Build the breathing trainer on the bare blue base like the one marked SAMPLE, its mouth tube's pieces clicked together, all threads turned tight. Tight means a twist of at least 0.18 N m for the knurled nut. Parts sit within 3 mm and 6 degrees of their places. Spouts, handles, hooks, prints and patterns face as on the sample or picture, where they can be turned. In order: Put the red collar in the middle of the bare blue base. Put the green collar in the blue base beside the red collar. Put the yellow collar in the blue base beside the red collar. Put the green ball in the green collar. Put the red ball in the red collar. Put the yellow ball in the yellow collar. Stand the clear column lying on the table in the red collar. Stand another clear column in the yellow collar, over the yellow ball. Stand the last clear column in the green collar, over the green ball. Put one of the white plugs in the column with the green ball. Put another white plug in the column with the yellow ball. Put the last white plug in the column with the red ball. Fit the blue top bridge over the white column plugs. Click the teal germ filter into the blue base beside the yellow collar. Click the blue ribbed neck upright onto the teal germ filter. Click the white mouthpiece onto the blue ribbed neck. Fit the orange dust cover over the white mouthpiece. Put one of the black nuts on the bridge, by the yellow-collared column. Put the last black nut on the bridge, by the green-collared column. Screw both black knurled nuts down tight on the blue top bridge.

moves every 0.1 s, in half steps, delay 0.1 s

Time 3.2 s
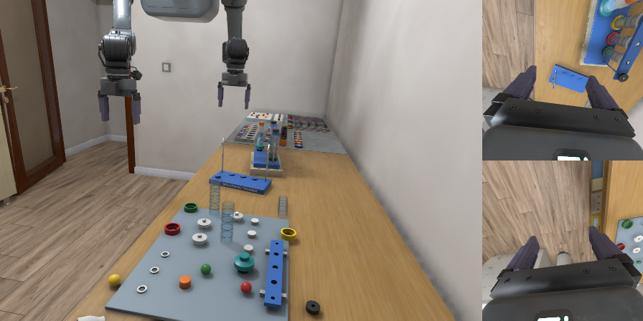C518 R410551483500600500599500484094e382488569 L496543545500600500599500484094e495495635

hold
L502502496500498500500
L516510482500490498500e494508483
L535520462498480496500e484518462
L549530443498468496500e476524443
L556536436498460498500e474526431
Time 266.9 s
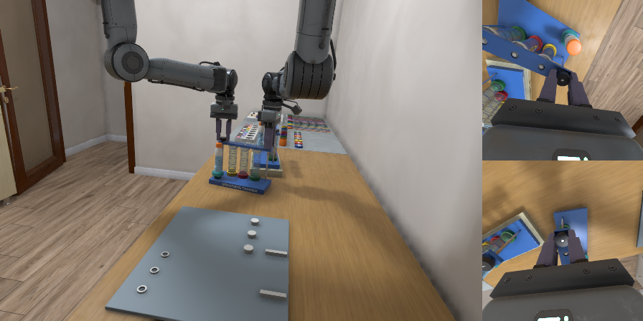C518 R530569503500600500459500409023e537504415 L489569519500600500401500516024e426504457

R500500500500602500500 L500500502500596500500
R500500500502600500500 L500500502500594500500
R500500500502600500500 L500500502500594500500
R500500500500602500500 L500500502500596500500
R502500502500602500500 L500500502500596500500
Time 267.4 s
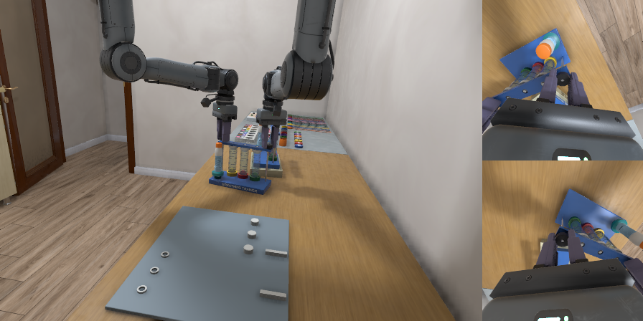C518 R530569503500600500401500484023e536504413 L489569519500600500452500588024e424504457

R502500502500602500500 L500500502500596500500
R502500500502602500500 L500500500500596500500
R502500500502600500500 L500500500500594500500
R502500502502600500500 L500500502500594500500
R502500502502602500500 L498500502500596500500
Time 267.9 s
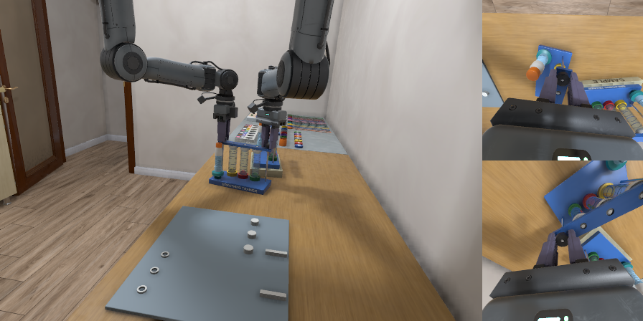C518 R530569503500600500439500580023e534504416 L489569519500600500548500588024e424504460

R502500500502602500500 L498500502500596500500
R502500500502600500500 L498500502500594500500
R502500500502600500500 L500500502500594500500
R502500500502600500500e473492527 L498500502500596500500
R502500500500602498500 L498500502500596500500
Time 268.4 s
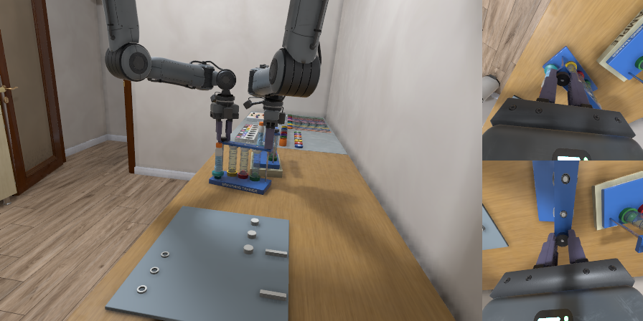C518 R530570503500600500523500597023e530504420 L489569519500600500597500524024e426504464

R502500500500602498500e480494518 L498500502500594500500
R502500500500594498500e491498505 L498500502500588500500
R502500500500558500500 L498500502502556500500
hold
hold
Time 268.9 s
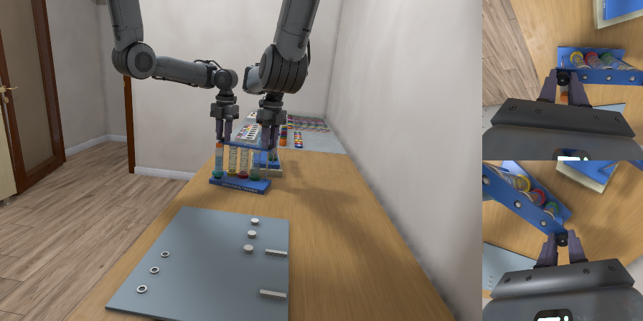C518 R530570503500600500588500548023e525502425 L489570519500600500586500449024e426503472

R502500498500498498512 L498500502500500500511
hold
R502500500500498500500
hold
R498500500500490500500 L502500500500492500500
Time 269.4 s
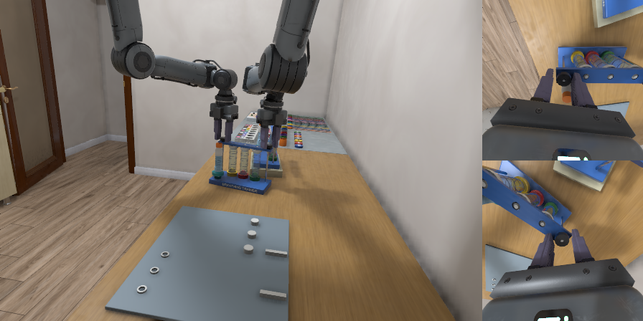C518 R530570503500600500589500547035e525502425 L489570519500600500585500448035e426503472

R498500500500454500500 L502500498500460500500
R500500500500418500500 L502498498500424500500
R500500498500402500500 L502500498500408500500
R500500498500398500500 L500500500500406500500
R500500500500398500500 L500500500500406500500
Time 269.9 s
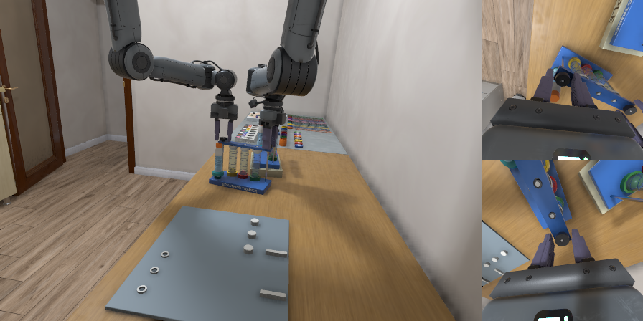C518 R530570503500600500544500590035e529503421 L489570519500600500600500503035e426503467

R500500502500398500500 L500500500500406500500
R500500500500400500500 L500500500502406500500
R498500500500400502500 L498500500502408500500
R500500500500398502500 L498500500500408500500
R500498502502400500500 L500500500500406500500
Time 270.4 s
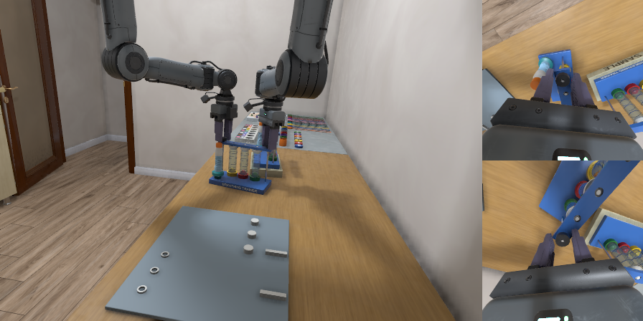C518 R530570503500600500441500581035e534504415 L489570519500600500551500586035e424504460

R500500500500400500500 L502500500500406500500
R500500498500400500500 L500500500500406500500
R500500500500400500500 L500500500502406500500
R500500500500398500500 L500500500502408500500
R500500502500398500500 L500500500500408500500
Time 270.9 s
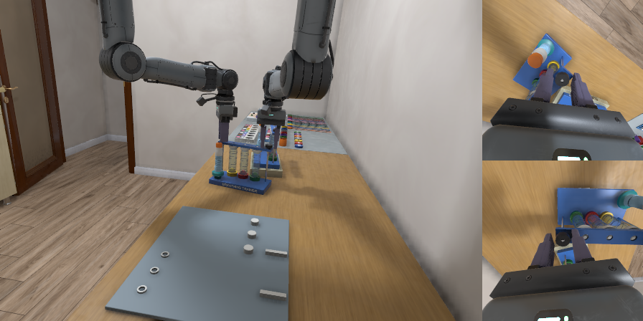C518 R530569503500600500400500496035e536504413 L489570519500600500463500593035e423504457

R500500502500400500500 L502500500500406500500
R500500500500400500500 L500500500500406500500
R500500500500398500500 L500500500500406500500
R500500500498398500500 L500500500500406500500
R500500500498400500500 L500500500500406500500
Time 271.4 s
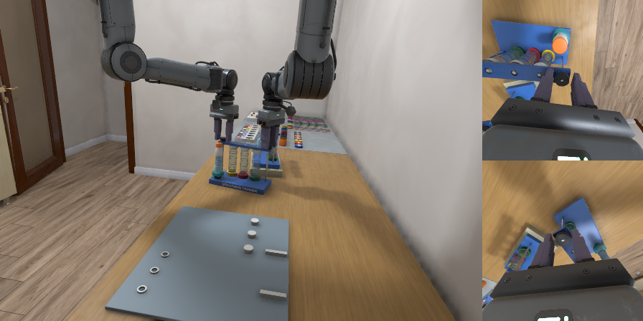C518 R530570503500600500440501420035e537504415 L489570519500600500407500536035e425504457

R500500500500400500500 L500500500500408500500
R500500500500398500500 L500500500500406500500
R500500500498400500500 L502500500500406500500
R500500502498400500500 L500500502500406500500
R500500500500398502500 L500500500500408502500e529498509
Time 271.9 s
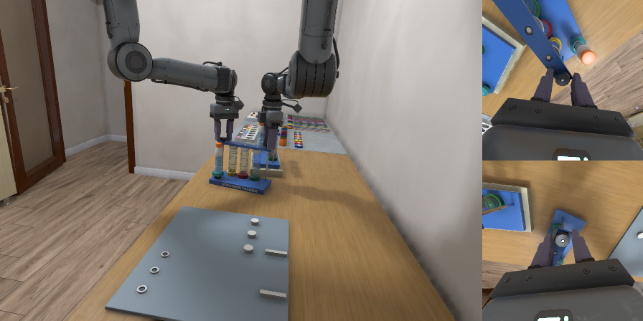C518 R530570503501600500542500409035e541503421 L489570519501600500419501441035e429504458

R500500498500400502465 L500500498500408502465
R502500500500400500500e518494522 L502500500500406500500
R500500500500406500500e511496513 L500500502500412500500
R498500498498442500500 L498500500500446500500
R500500500500482500500
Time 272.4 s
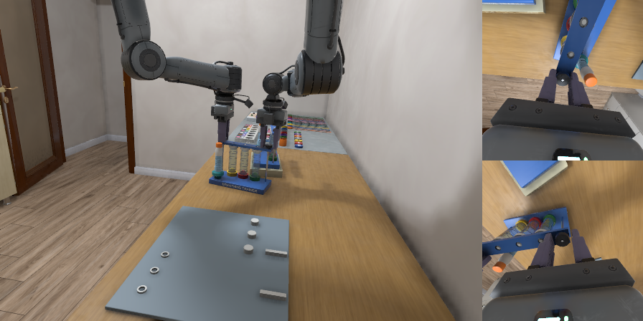C518 R530570503500600500595500470024e545502426 L489570519500600500484500401025e438503458

R500500502
hold
hold
hold
R500500500500538500500 L500500500500544500500
R500500502500574500500 L500500500500590500500
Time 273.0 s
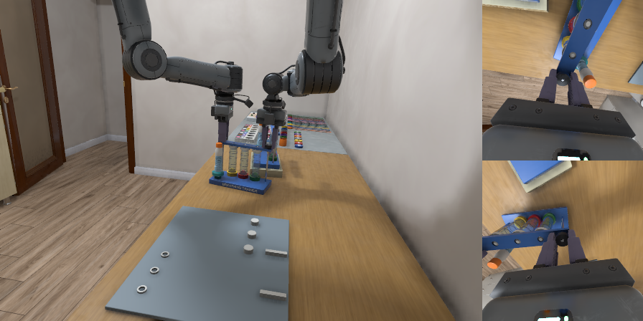C518 R530570503500600500595500467023e546502426 L489570519500600500480500402025e438503458

R500500500500586500500 L500500500500604500500
R500500500500586500500 L500500500500606502500
R500500500500586500500 L498500500500606500500
R500500500500584500500 L498500500500606500500
R500500500500584500500 L498500500500606500500
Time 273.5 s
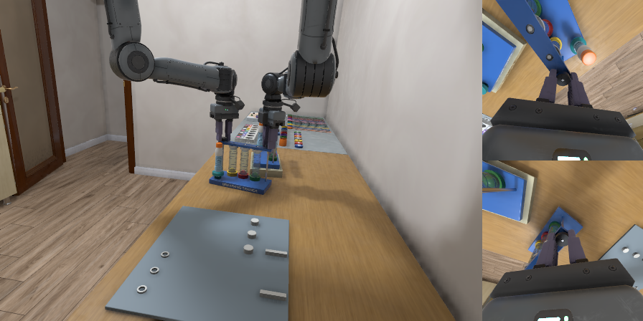C518 R530570503500600500540500408023e540504420 L489570519500600500407500463025e430504458

R500500500500586500500 L498500500500606500500
R500500500502586500500 L498500500500606500500
R500500500502584500500 L498500500500606500500
R500500500500584500500 L498500500500604500500
R500500500500584500500 L498500500500606500500
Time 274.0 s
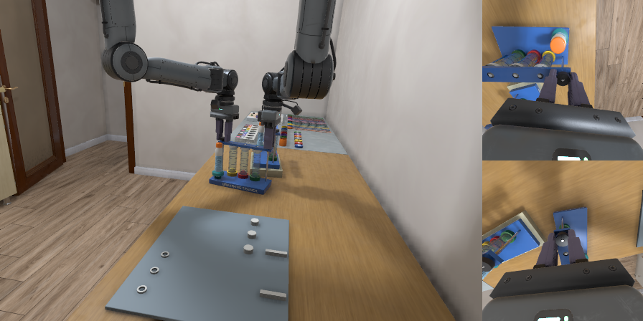C518 R530570503500600500452500412023e537504415 L490570519500600500425500567025e425504457

R500500498500584500500 L498500500500606500500
R500500498500584500500 L498500500500604500500
R500500500500586500500 L496500500500606500500
R500500500500586500500 L496500502500606500500
R500500500500584500500 L496500502500606500500
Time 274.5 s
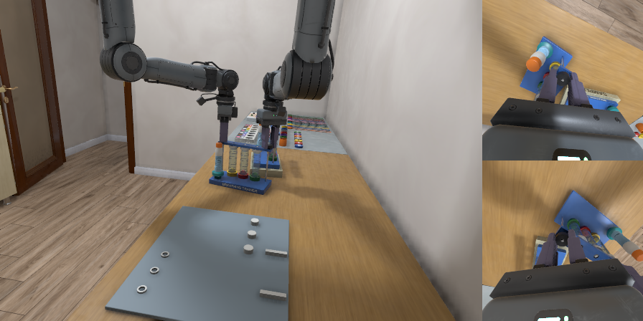C518 R530570503500600500403500476023e536504414 L490570519500600500517500599025e424504458

R500500500500584500500 L498500502500606500500
R502500500500586500500 L498500502500606500500
R502500500500586498500 L498500502500604500500
R500500500500584498500 L498500502500604500500
R502500502500580500500 L498500502500598500500
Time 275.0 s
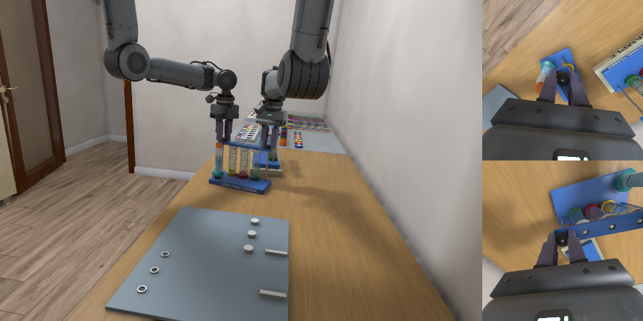C518 R530570503500600500416500554023e534504414 L490570519500600500592500539025e425504463

R502500502500550500500 L498500502500562500500
L498500502500522500500
R502500502502504498500
L498500500500504500500
hold
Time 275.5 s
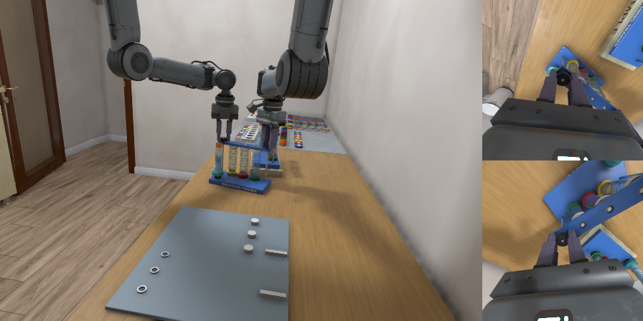C518 R530570503500600500430500571023e534504415 L490570519500600500599500513025e426504466

R502500502500506500500
R502500502500530500500
R502500502500550500500
R502500502500538500500
hold
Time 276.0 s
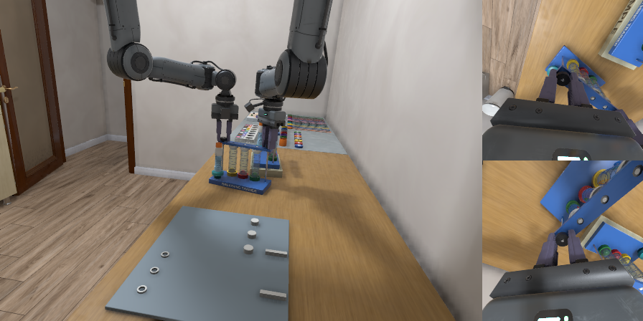C518 R530570503500600500448500585023e533504415 L490570519500600500599500512025e426504466

hold
R502500502500504498524 L498500498500500500522
hold
hold
hold
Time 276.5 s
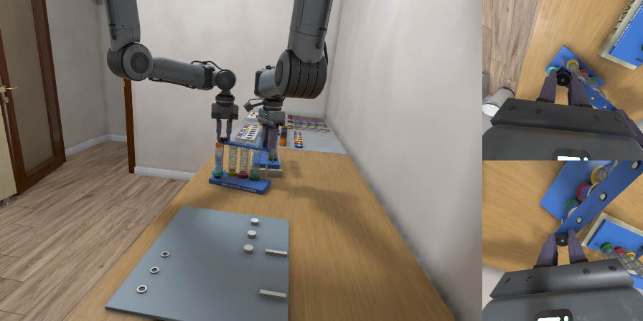C518 R530570503500600500451500587030e533504416 L490570519500600500599500512025e425504466

hold
hold
R500496500 L500496500
R500484500 L500484500
R500468502 L500468500
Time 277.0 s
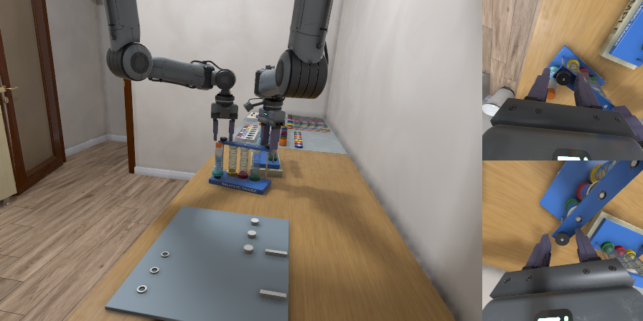C518 R530568503501600500452500587047e534504416 L489568519500600500599500512047e426504464

R502452500 L502452500
R500442500 L502442500
R500450500 L500450500
R500464500 L498464500
R498482500 L498482500
